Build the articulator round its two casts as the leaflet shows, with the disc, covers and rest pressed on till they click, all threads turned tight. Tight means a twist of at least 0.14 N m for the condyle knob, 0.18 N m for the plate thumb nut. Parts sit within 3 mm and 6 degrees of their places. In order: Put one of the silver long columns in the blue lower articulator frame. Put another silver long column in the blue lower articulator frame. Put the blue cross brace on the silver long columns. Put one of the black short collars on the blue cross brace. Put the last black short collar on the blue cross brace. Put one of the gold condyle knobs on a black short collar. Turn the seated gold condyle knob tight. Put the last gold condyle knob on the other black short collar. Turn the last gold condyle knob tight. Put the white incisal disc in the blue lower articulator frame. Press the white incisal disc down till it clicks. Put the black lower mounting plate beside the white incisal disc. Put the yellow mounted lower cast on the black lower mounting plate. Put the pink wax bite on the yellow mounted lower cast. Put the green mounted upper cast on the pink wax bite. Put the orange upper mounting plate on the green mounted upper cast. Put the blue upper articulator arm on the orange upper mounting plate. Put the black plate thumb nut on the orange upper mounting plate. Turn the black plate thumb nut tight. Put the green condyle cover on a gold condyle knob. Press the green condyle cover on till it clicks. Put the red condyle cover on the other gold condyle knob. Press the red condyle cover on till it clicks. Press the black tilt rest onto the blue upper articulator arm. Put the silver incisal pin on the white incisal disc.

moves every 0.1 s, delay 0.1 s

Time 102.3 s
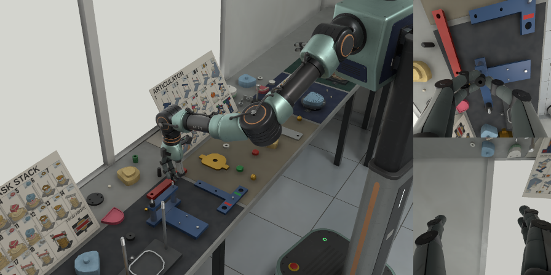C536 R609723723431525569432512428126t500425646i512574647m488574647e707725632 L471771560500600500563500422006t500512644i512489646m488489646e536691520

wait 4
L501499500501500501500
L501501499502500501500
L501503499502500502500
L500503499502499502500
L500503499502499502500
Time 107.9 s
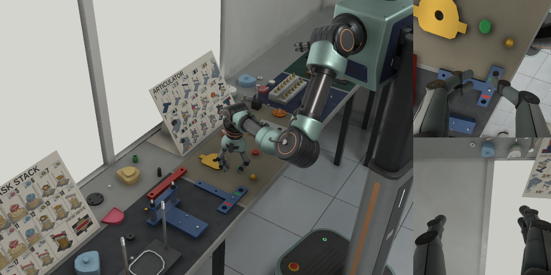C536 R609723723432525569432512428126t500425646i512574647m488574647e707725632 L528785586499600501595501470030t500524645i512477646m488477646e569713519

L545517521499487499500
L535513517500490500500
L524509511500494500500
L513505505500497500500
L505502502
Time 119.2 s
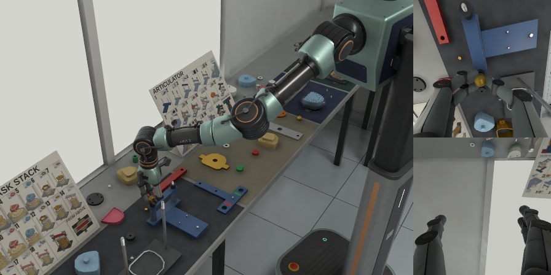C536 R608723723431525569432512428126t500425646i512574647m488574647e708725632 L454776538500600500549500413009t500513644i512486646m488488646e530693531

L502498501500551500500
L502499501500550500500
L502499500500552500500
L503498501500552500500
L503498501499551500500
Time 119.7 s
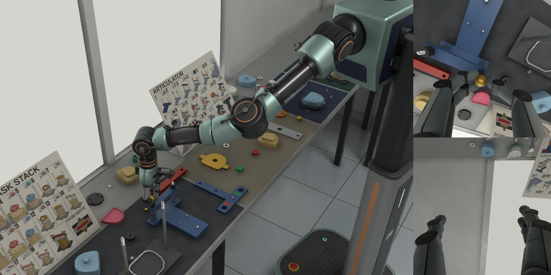C536 R608723723431525569432512428126t500425646i512574647m488574647e708725632 L453776538500600501458501409009t500514645i512486646m488488646e529693532

L503499500499550500500
L503499500500551500500
L503498500500550500500t500484492i500512495m500512495
L503498500500542500500t500494498i500504499m500504499
L503499500500530500500t500501500i500499500m500499500
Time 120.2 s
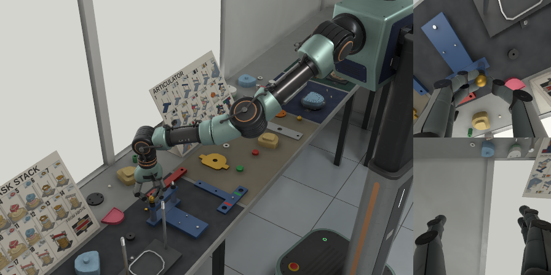C536 R608723723431525569432512428126t500425646i512574647m488574647e708724632 L453776539501600500403501477010t500515645i512486646m488489646e529694533

L502499499500510500500t500501500i500498500m500498500
L502499499500489500500t500502500i500497500m500496500
L502499498499468500500t500503499i500495500m500495500
L502499498499453501500t500505499i500494500m500492500
L502498499500445501500t500505500
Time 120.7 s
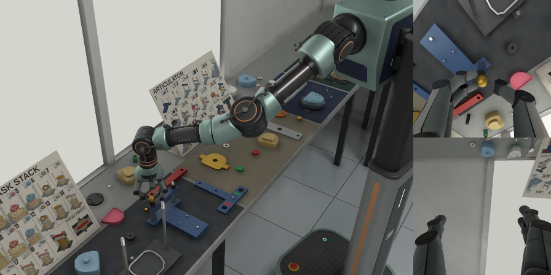C536 R609723723431525569432512428126t500425646i512574647m488574647e708725632 L454777538501600500406501465019t500519645i512482646m488484646e529694532

L502498499500444500500t500503501m500496501
L502498499500444500500
L502498500500445500500
L502498500500444500500
L503499500500445500500
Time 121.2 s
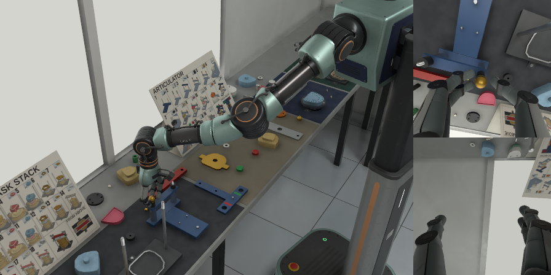C536 R609723723431525569432512428126t500425646i512574647m488574647e707725632 L454776538500600500481500402027t500523646i512479646m488479647e530693532

L503499500500445500500
L503498501500444500500
L502498501500444500500
L502498501500445500500
L502499501500445500500
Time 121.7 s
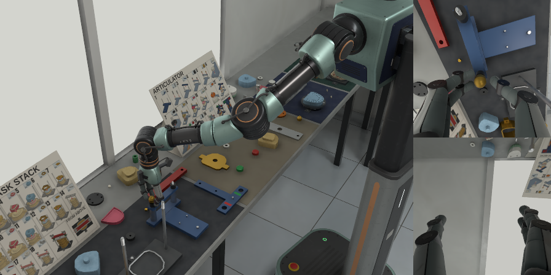C536 R609723723431525569432512428126t500425646i512574647m488574647e707725632 L455776538500600500573500432027t500523646i512479647m488479647e530693531

L502499501500444500500
L502499501500444500500
L501498501500445500500
L501498501500445500500
L501499501500445500500
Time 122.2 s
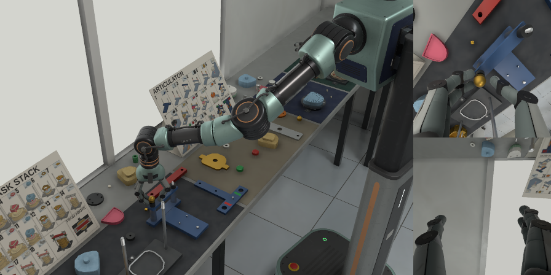C536 R609723723431525569432512428126t500425646i512574647m488574647e707725632 L455776539500600500596500527027t500523646i512479647m488479647e530693531

L501499501500445500500
L501498501499445500500
L500498501499444500500
L500498501500448500500t500495500i500504500m500505500
L500499500500457500500t500494500i500505500
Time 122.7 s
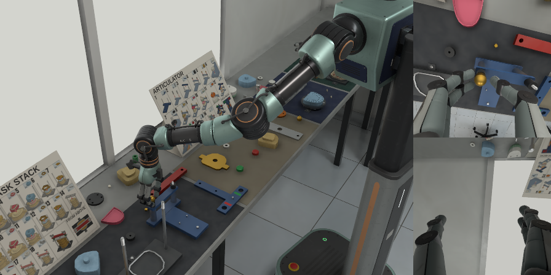C536 R609723723431525569432512428126t500425646i512574647m488574647e707725632 L454776539500600500528500596027t500523646i512479647m488479647e530694532

L501499499500467500500t500494500m500506500
L501498500500482500500t500494500i500505500m500506500
L501498500t500494500i500505500m500506500
Lt500499500i500501500m500506500
Lt500495498i500504499m500504499
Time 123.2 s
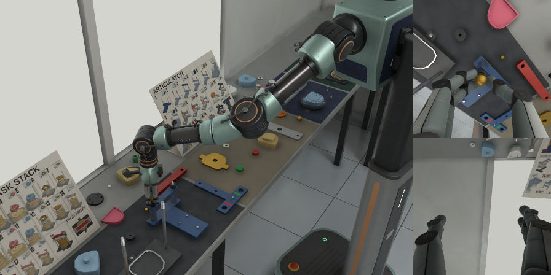C536 R609723723431525569432512428126t500425646i512574647m488574647e707725632 L454776539501600500488500599013t500515646i512484647m488487647e529694532

L501499500500501501500t500486494i500510496m500509496
L501499500500507501500t500478489i500516493m500515492
L502498500500516500500t500483492i500513495m500512495
L502498499500532500500m500511495
L502498499500546500500
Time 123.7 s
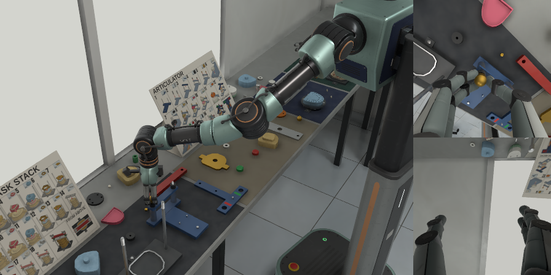C536 R609723723431525569432512428126t500425646i512574647m488574647e707725632 L454777539501600500514500599010t500514645i512485646m488488646e530694532

L503498499500554500500
L503498499500556500500
L502498499501556500500
L502498500501556500500t500483492i500514495m500512495
L502498500500556500500
